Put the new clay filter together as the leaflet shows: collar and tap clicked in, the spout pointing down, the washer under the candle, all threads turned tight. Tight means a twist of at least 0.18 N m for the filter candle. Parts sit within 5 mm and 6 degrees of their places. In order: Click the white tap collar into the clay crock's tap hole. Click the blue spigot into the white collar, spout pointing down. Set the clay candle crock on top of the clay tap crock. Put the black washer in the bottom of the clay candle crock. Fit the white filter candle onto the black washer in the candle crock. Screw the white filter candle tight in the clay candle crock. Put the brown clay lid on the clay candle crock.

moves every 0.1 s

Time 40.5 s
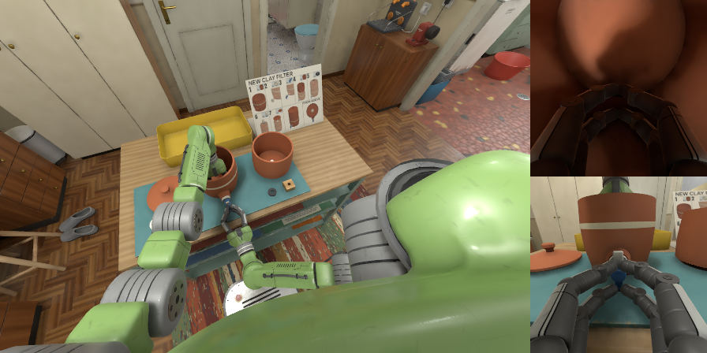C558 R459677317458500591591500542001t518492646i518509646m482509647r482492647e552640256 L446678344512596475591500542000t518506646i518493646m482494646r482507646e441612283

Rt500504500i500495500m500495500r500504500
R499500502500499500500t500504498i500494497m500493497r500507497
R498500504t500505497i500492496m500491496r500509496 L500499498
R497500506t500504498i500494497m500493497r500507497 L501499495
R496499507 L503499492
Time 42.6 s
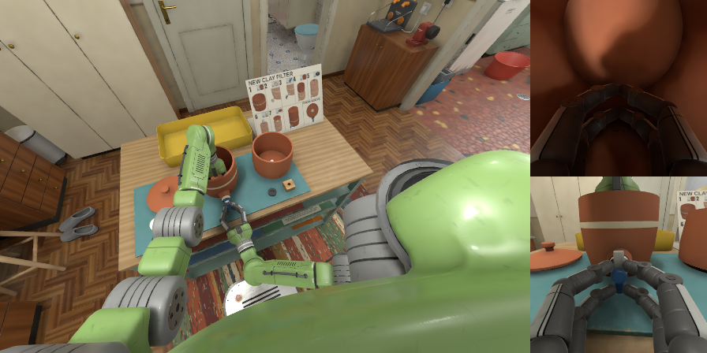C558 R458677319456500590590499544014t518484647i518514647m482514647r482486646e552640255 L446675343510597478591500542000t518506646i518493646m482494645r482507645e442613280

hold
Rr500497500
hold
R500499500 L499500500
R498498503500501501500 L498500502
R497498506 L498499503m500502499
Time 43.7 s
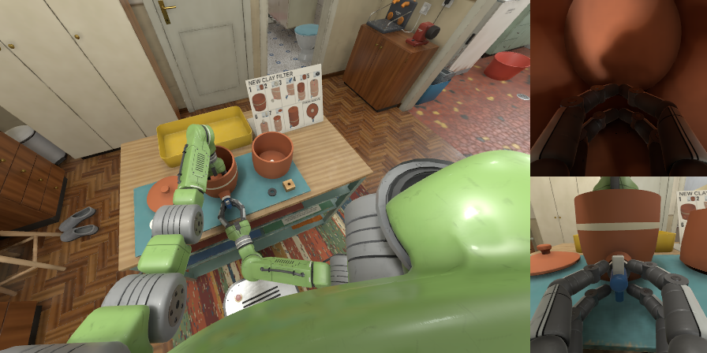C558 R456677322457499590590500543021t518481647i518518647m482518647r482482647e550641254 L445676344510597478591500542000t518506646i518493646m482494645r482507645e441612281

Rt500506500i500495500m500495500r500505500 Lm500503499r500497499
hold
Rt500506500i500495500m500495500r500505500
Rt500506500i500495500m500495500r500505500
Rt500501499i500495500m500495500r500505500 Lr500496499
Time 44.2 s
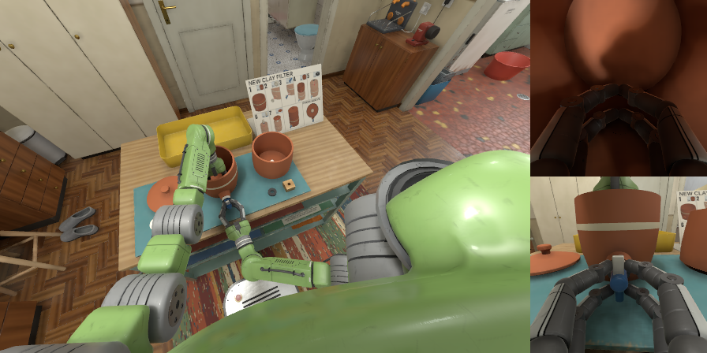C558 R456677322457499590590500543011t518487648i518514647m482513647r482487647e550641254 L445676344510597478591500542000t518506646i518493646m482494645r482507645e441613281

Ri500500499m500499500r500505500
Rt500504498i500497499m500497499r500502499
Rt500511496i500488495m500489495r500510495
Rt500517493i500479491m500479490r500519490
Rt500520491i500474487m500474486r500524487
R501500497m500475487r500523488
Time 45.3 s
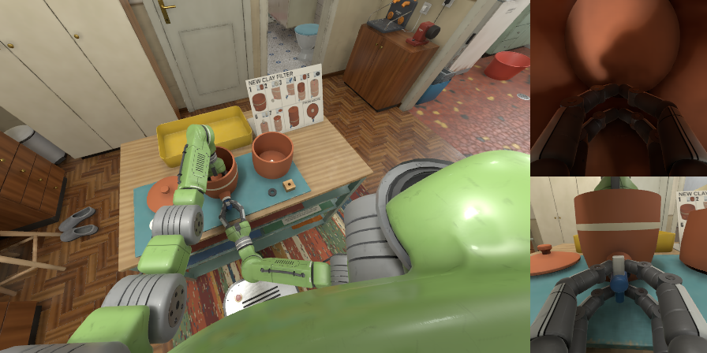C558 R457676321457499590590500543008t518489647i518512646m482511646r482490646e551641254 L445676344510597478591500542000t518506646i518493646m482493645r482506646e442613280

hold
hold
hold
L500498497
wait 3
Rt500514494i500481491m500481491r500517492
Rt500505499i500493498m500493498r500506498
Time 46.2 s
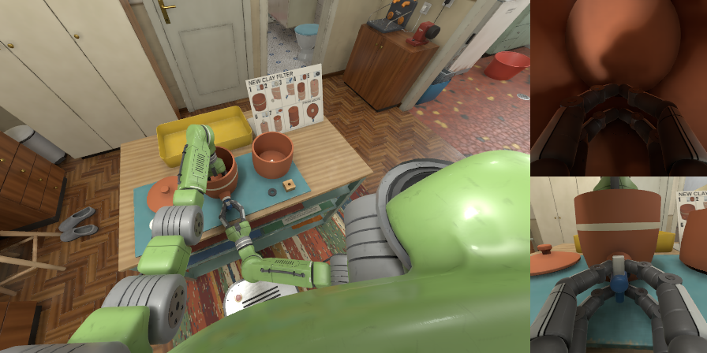C558 R457676321457499590590500543008t518489647i518512646m482511646r482490646e551641254 L445676344510597478591500542000t518506646i518493646m482493645r482506646e442613280

Rt500499500i500501500m500501500r500499500
R502499496t500499500i500501500m500501500r500499500
Rt500499499i500501499m500501499r500499499
Rt500499499i500502499m500501499r500499499
Rt500495499i500505499m500505499r500495499
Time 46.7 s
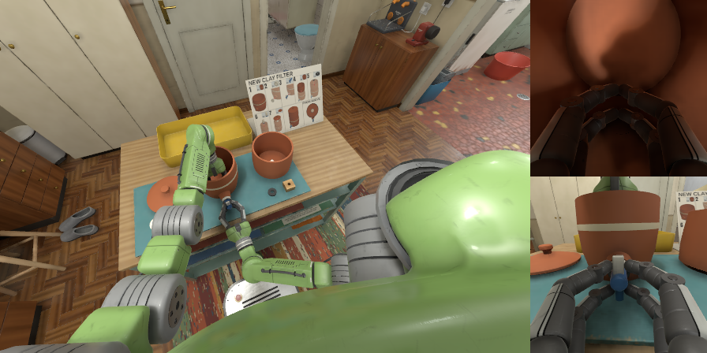C558 R457676321457499590590500543013t518486647i518515647m482514647r482487646e551641254 L445675344510597478591500542000t518506646i518493646m482493645r482506646e441613281

Rt500492499i500507500m500508499r500492500
R500500499t500494500i500505500m500506500
hold
R501500497r500499500 L500499499501500500500
R504499490t500501500 L499493500502500501500
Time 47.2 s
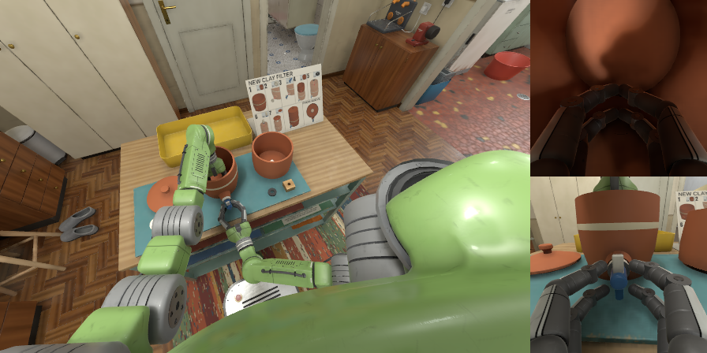C558 R457677320457499590590500543026t518479647i518521646m482521646r482479646e551641254 L445675344510597479591500542000t518506646i518493646m482493645r482506646e441613280

R509499482499501501500 L499485501504500502500
R516496479496504504500 L498478503506500502500
R522491484493508508500 L498476502507499503500
R529481501487517517500 L498475503507499503500
R533473518481525524500 L498475503507500503500
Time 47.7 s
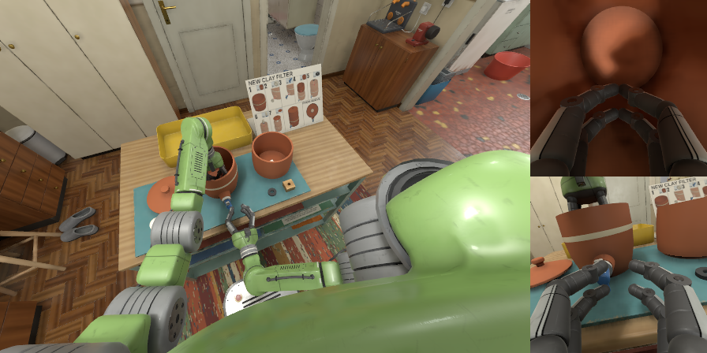C558 R468671316472507596594521526025t518480647i518521646m482521646r482480646e557638257 L444664347505599490590499543000t518506646i518493646m482493645r482506646e442613277

R533470529478530528500 L498475503507500503500t500502500i500499500m500499500r500501500
R531470534479532529500 L498475503506500503500t500510500i500491500m500490501r500510501
R529470537480532530500 L497475503505500503500t500515500i500485501m500485501r500515501
R529469538480532531500 L498474504505500502500r500514501
R530468539480532532500 L505474508
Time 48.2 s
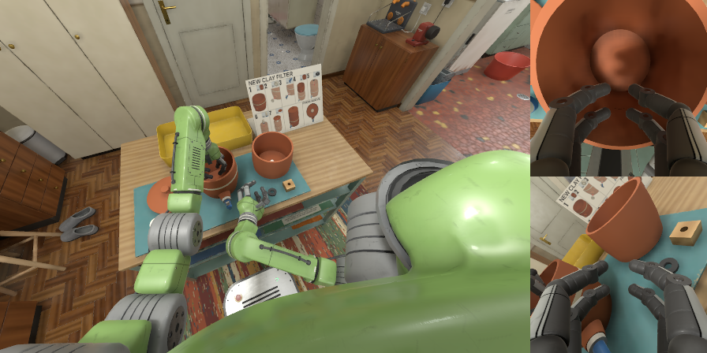C558 R485658334512540591568564463025t518480647i518521646m482521646r482480646e552636252 L443651349501600500590499543024t518521646i518480647m482480646r482520647e443610275

R531468541481533533500 L513473513502500500500i500497500r500503500
R532468543482533534500 L523472519502501500500m500499500
R532469545483533535500 L529475522503501500500
R533471547485533535500 L534480523504502501500t500499500
R533474549486534535500 L538487522504502501500i500501500m500501500r500499500
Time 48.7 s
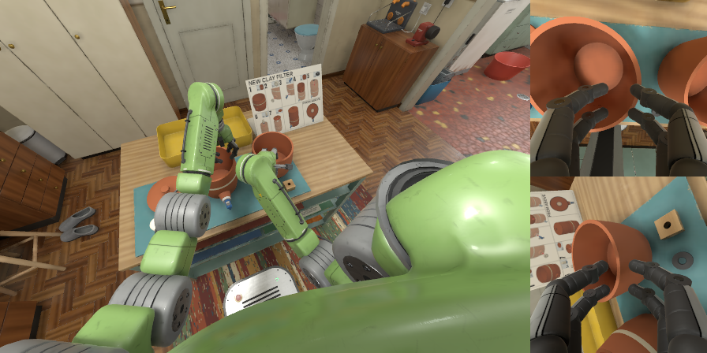C558 R502644356520576561491564424025t518480647i518521646m482521646r482480646e532633260 L456640360500600505591498541026t518521646i518479647m482478647r482521647e449601283

R533480551485535533500 L541494521504502502500
R533485552485536532500 L542498520504501503500
R532490552484537530500 L541501519504501503500
R531494550482538527500 L540502518505502502500
R527498545482536523500 L533507514505502502500
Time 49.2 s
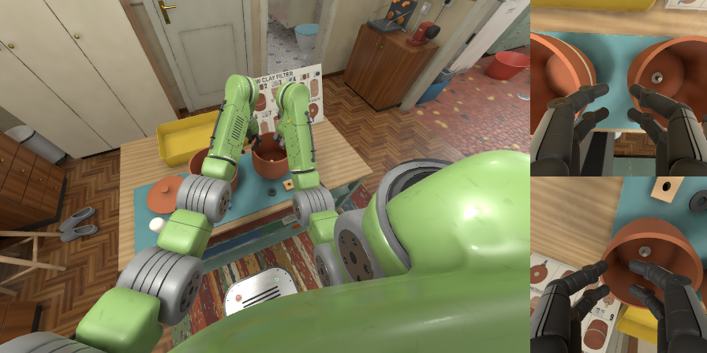C558 R517640382502597526420517443025t518480647i518521646m482521646r482480646e527620295 L477640370496599511592500538025t518521646i518480647m482479646r482520647e460595290

R522503537484532518500 L525511510504501501500
R512512521490520510500 L513514504
R504519507496508503500 L503514499
R499516498500502500500 L498509497501500500500
hold
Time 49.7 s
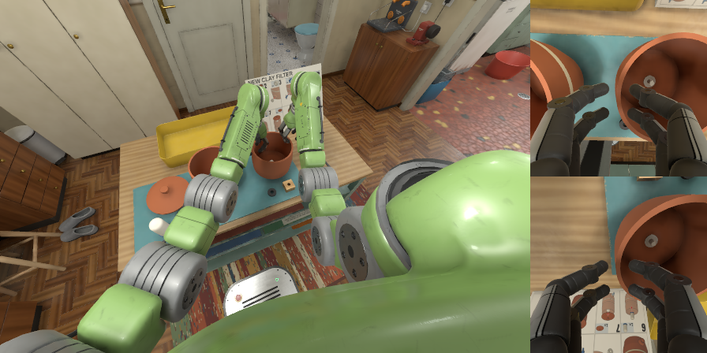C558 R522646389494599514407500463025t518480647i518521646m482521646r482480646e531614310 L482646373495599514593500538025t518521646i518480647m482479646r482520647e464596290

hold
hold
hold
hold
L498499498
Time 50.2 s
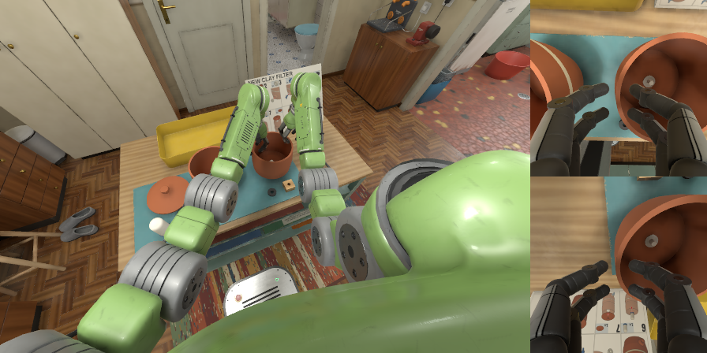C558 R522646389494599514407500463025t518480647i518521646m482521646r482480646e531615309 L482646373495599514593500538025t518521646i518480647m482479646r482520647e464596290

L497499498
hold
hold
hold
R500507499499499500500 L501507499
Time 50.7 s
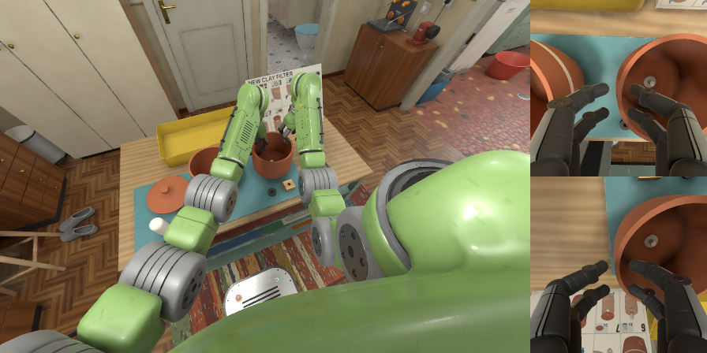C558 R522646390494599514407500463025t518480647i518521646m482521646r482480646e531615310 L482646373495599514593500538025t518521646i518480647m482479646r482520647e464596290

R500515498 L501515500
R499520498 L500520500
R499521498t500503500i500498500m500498500r500502500 L500520500501501500500t500498501i500504500m500502500r500497500
R499520498t500505500i500496500m500496500r500504500 L499520498t500496501i500506500m500505500r500495500
R499517498m500496500 L499518497t500496500r500495500
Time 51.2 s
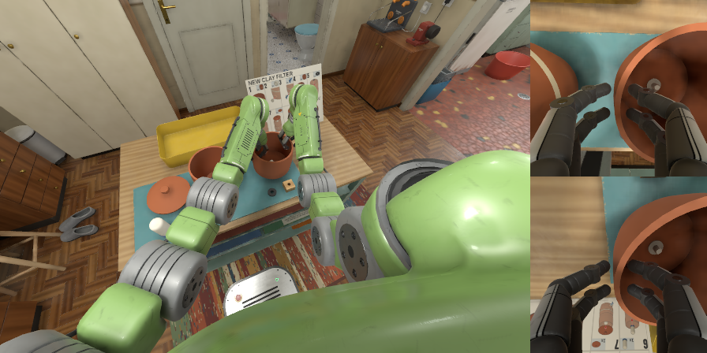C558 R522657389494599513407500462020t518483647i518519646m482519646r482482646e531619308 L482657373495599514593500537019t518518647i518483647m482482647r482518647e464599290

R500510498t500505500i500496500m500496500r500504500 L499510498t500494500i500506500m500505500r500495500
Rt500505500i500496500m500496500r500504500 Lt500494500i500506500m500505500r500495500
Rt500505500i500496500m500496500r500504500 Lt500495500i500506500m500505500r500495500
Rt500505500i500496500m500495500r500504500 Lt500494500i500506500m500505500r500495500
Rt501500500i500496500m500495500r500504500 Lt500494500i500501499m500505500r500495500
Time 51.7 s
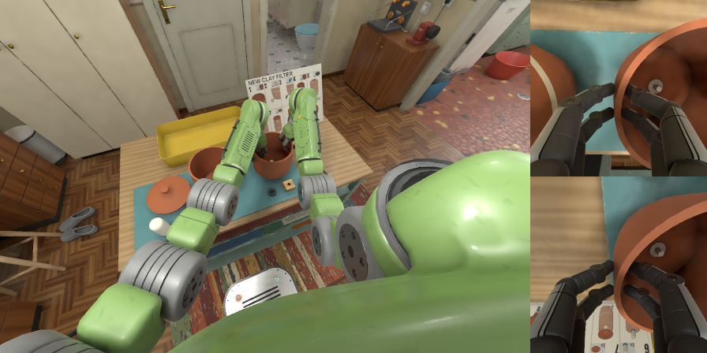C558 R522659389494599513407500462009t518489647i518513646m482513646r482487646e531621307 L482659373495599514593500537005t518510647i518490648m482488647r482511647e464600290

Rt500499499i500496500m500495500r500504500 Lt500495500i500501499m500505500r500495500
Rt500499499i500496500m500495500r500504500 Lt500500499m500501500r500494500
Ri500496500m500495500r500499500 Lt500494497i500509497m500508497r500493497
Ri500496500m500495500r500499500 Lt500485492i500523489m500521489r500481489
Ri500496501m500500499 Lt500477487i500534480m500532480r500470480
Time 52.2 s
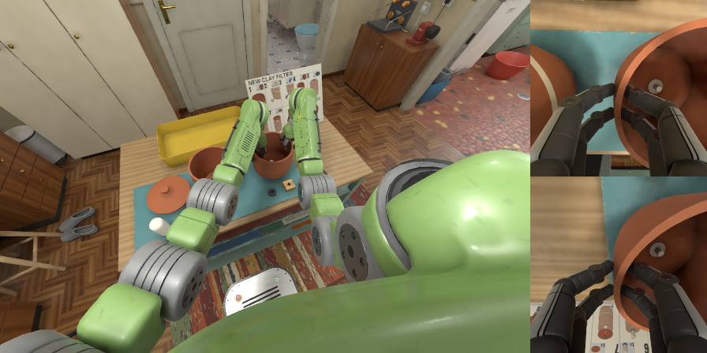C558 R522659389494599513407500462005t518488646i518509646m482508647r482488647e531621307 L482659373495599514593500537001t518508646i518490647m482490647r482507647e464600290

Rt500499500i500495500m500501499 Lt500476486i500535478m500535478r500468478
R499498498t500508497i500488494m500486494r500514494 Lm500533479
Rt500517492i500476485m500474486r500526486
Rt500522489i500471480m500469481r500532481
R500498499t500517492i500477486m500476486r500527486
Rm500476486
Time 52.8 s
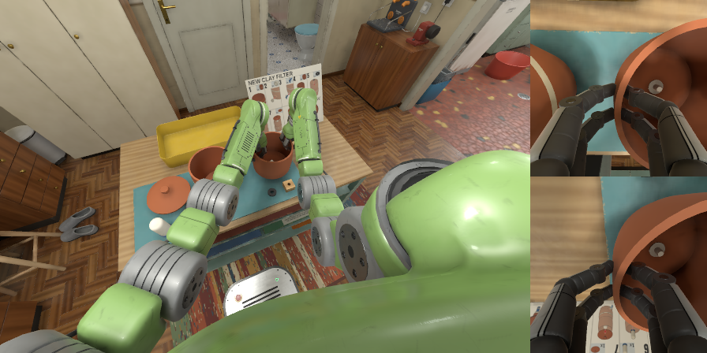C558 R522659389494599513407500462000t519489646i518505646m482505646r482489646e531621307 L482659373494599514593500537000t518507646i518491646m482491646r482507646e464600290

Ri500477486m500475486
Rt500517491i500476485m500474485r500527485
hold
Rt500518491i500475485m500473484r500528485
R499492499i500475484m500473483r500529484 L499492498
R499483499t500519490i500474483m500472482 L499483498
R498469498t500520489i500472482m500470481r500531482 L498469498
R496457495t500522488i500470480m500468479r500533480 L496457496
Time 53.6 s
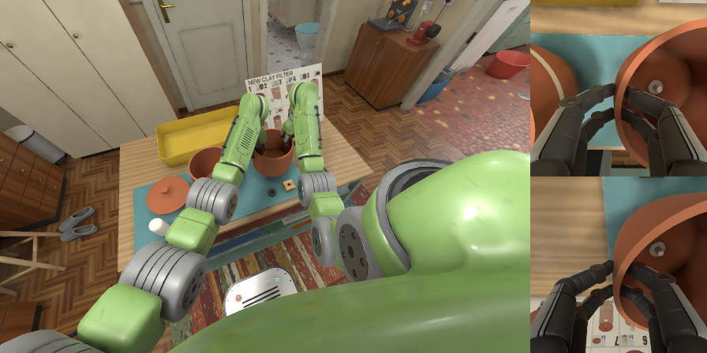C558 R522654389494599513407500462000t519490645i518505646m482505646r482490646e531618307 L482654373494599514593500537000t518507646i518492646m482491646r482507646e464599289

R493445493 L493445493
R490438493e495460507 L490438492e498486504
R487435493 L488436492
R486437492 L487438492
R479443489 L479443489
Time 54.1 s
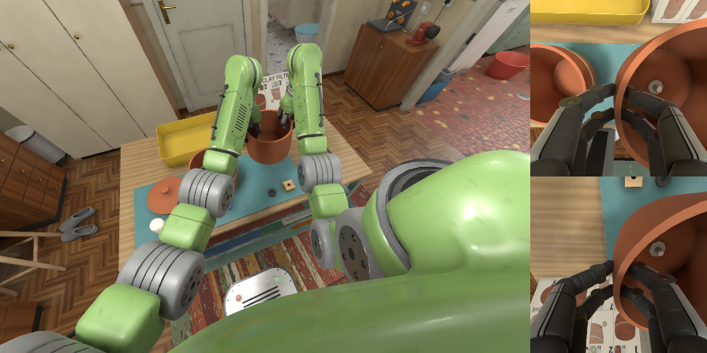C558 R516624386495599514407500462000t519490645i518505646m482505646r482490646e528601310 L476624371495599515593499537000t518507646i518492646m482491646r482507646e462592291

R467452484 L468451484
R455466478 L456466478
R447480474 L448481474
R444491473 L444492472
R443496473 L443496472
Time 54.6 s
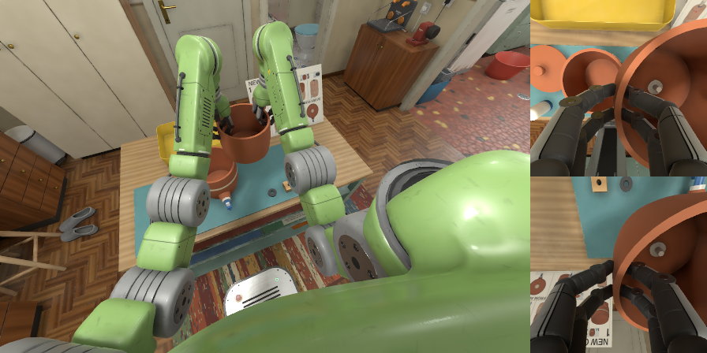C558 R492613376495599513407500462000t519490645i518505646m482505646r482490646e519588304 L453613360495599515593499537000t518507646i518491646m482491646r482507646e451587284

R445497474 L445497473
R445497474 L445498474
R449498475 L449499475
R454501477 L454501477
R463504481 L463504480
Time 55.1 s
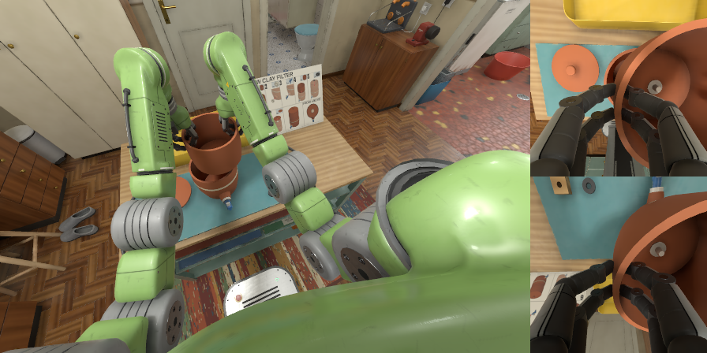C558 R467614365495599513407500462000t519490645i518505646m482505646r482490646e508589300 L427614349495599515593499537000t518507646i518491646m482491646r482507646e439589273

R473505486i500471481m500468478 L473506485
R484503491 L484504491
R495500495 L495501495
hold
hold
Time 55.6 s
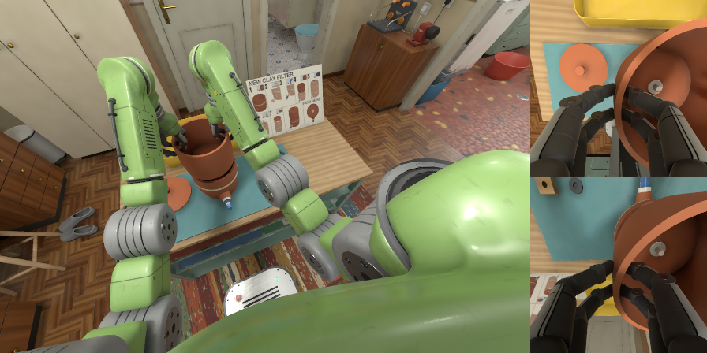C558 R461616362495599513407500462000t519490645i518505646m482505646r482490646e504591299 L421616346495599514593500537000t518507646i518491646m482491646r482507646e436591270

hold
R502502498 L502502498
R502506498 L502506498
R502509498e501507499 L502509498
R502508498e501506499 L502508498e500504498
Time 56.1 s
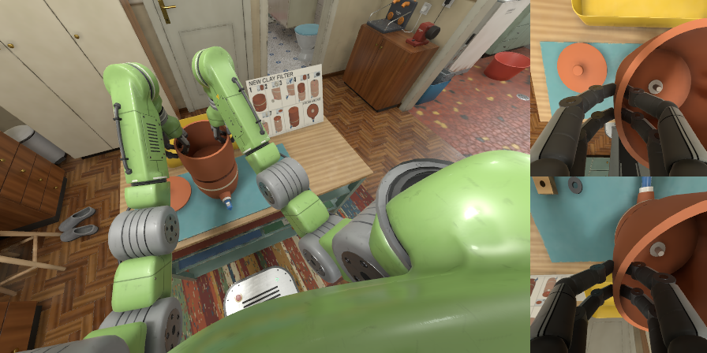C558 R461619362494599513407500462000t519490645i518505646m482505646r482490646e505593298 L421619346495599514593500537000t518507646i518491646m482491646r482507646e436593270

R502507498e501506499 L502508497
R501508498t499517492i500478487m500474485r500526486e500505500 L502508497t500482491i500527485m500526486r500475485e500501500
R501505498t500506497i500492496m500490495r500509496e500502500 L501504498t500494497i500510496m500509496r500491496
Rt500499500i500501500m500501500r500499500e500499501 Lt500501500i500499500m500499500r500501500
Rt500499500i500501500m500501500r500499500 Lt500501500i500499500m500499500r500501500
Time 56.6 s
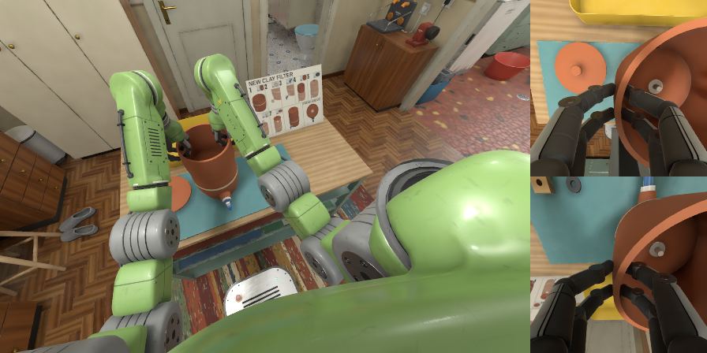C558 R461623363494599514407500462003t519488646i518507646m482507646r482488646e505596298 L421623347495599515593500537003t518509646i518490647m482489647r482509647e436595269

R500500499t500498500i500502500m500502500r500499500 Lt500502500i500499500m500499500r500501500
Rt500498500i500502500m500502500r500498500 Lt500502499i500499499m500498499r500502499
Rt500494500i500507500m500507500r500495500 Lt500506499i500495499m500495499r500506499
Rt500491500i500512500m500512500r500491500 Lt500510500i500489499m500488500r500511500
Rt500493500r500493500 Li500490500m500491501
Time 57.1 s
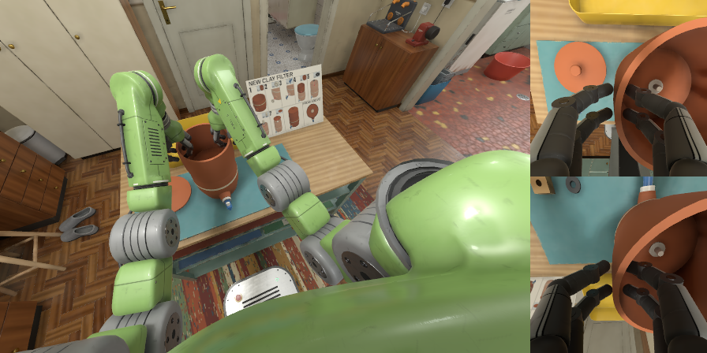C558 R461623363494599513407500462019t519480646i518515646m482515646r482482647e505595298 L421623347495599514593500537018t518517646i518483646m482482646r482516646e436595269

Rt500497500r500496500 Li500494501m500495501
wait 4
R501499499
R502499499 L501499498
hold
hold
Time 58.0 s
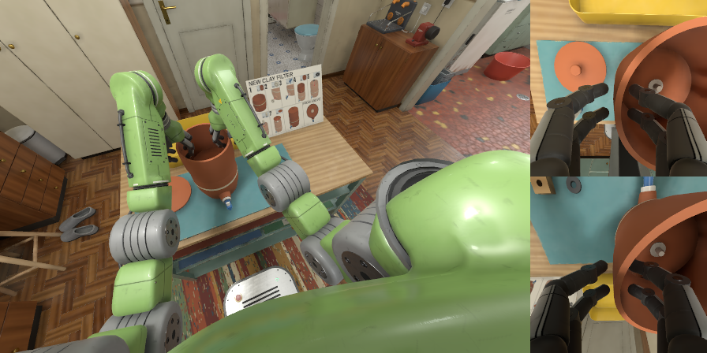C558 R461623363494599513407500462025t519479646i518520646m482520646r482479647e505595298 L422623347495599514593500537025t518520646i518479647m482479647r482520647e436595269

L501499499
hold
R501497499 L501497499
R501490499e499491501 L500490499e500490501
R501481499e499482501 L500481499e500481502
R500474498e499476501 L500475499e500476502
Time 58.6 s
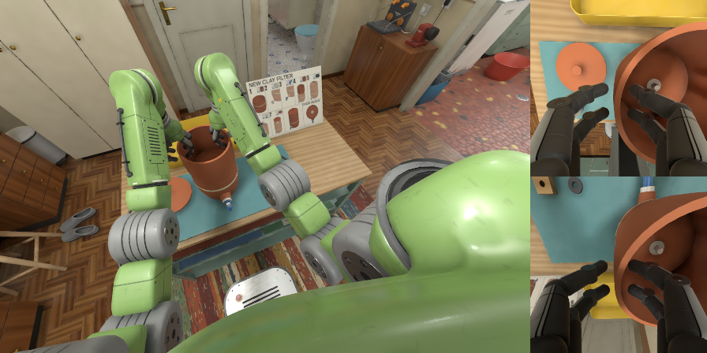C558 R461622363494599513407500462025t519479646i518520646m482520646r482479647e505595298 L422622347495599514593500537025t518520646i518479647m482479647r482520647e436594269

R500474498e499476501 L501475498e500476502
R500477498e499478501 L501477498e500478502
R501484499e500484501 L501484498e500484501
L500493499
hold
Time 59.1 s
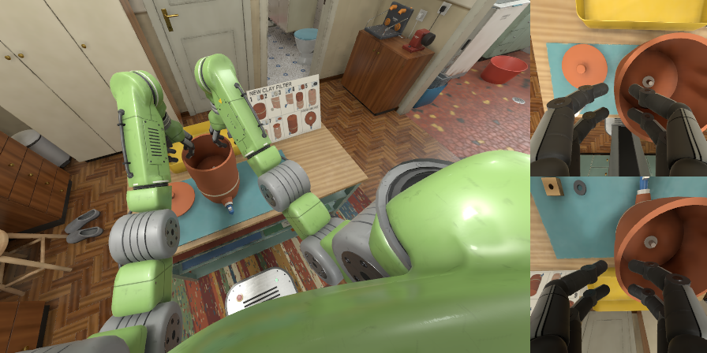C558 R461623363494599513407500462025t519479646i518520646m482520646r482479647e505595298 L422623347495599514593499537025t518520646i518479647m482479647r482520647e436594269

hold
hold
hold
Rt500500501i500501501m500501501r500499501
Rt500490504i500511503m500511503r500490503
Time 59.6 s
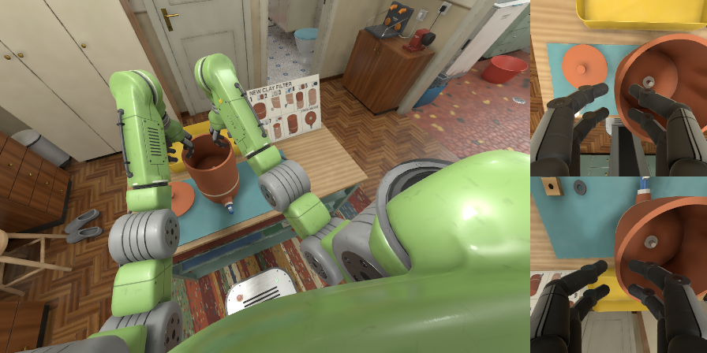C558 R461622363494599513407500462026t519479646i518521647m482521647r482479647e505595298 L422622347495599514593500537025t518520646i518479647m482479647r482520647e436594269

Rt500472506i500529505m500529505r500471505
Rt500460502i500544501m500544501r500456501
Rt500457496i500544497m500544497r500456497
hold
hold
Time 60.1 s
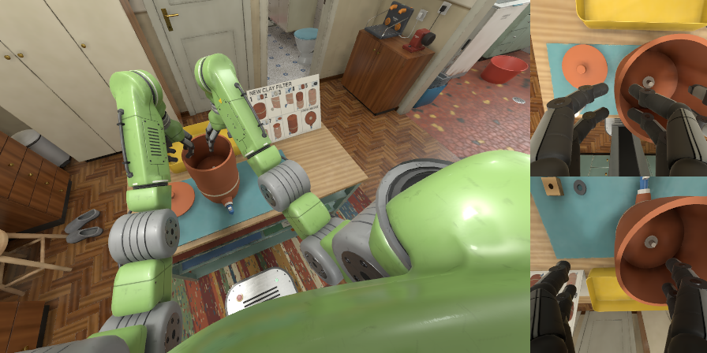C558 R461622363494599513407500462126t519428647i518571648m482571647r482429648e505595298 L422622347495599514593500537025t518520646i518479647m482479647r482520647e436594269

hold
hold
hold
hold
R507500499499502503500t500507501i500496500m500496500r500504500 L497498495501495499500t500504500i500497499m500496500r500504500
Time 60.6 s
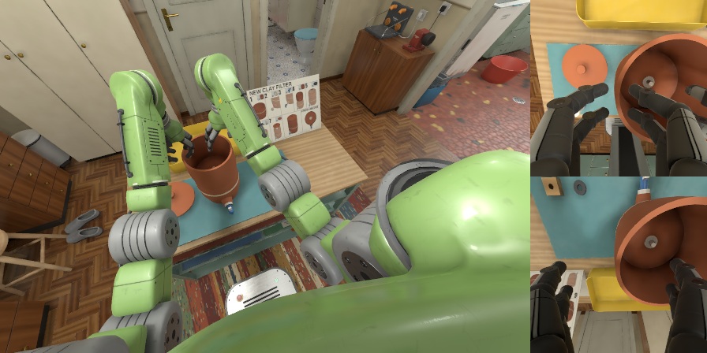C558 R461622363494599513407499462126t519426646i518574647m482574647r482426647e505595298 L422622347495599514593499537025t518520646i518479647m482479647r482520647e436594269

R514501499498504505500t500513501i500491500m500491500r500509500e512501499 L493497491502489498500t500510500i500491499m500491500r500509500e496498493
R522502498496506508500t500513501i500489500m500488500r500511500e519501497 L489496487503483496500t500514500i500486500m500486500r500514500
R527501497495507510500t500509499i500489499m500489499r500510499e523504497 L487495483503479495500
R534505495493509512500t500506499i500490499m500489499r500510499e527510496 L483500479503474494500
R538506495491511513500t500504500i500489500m500489500r500510500 L480503477502470494500i500497500
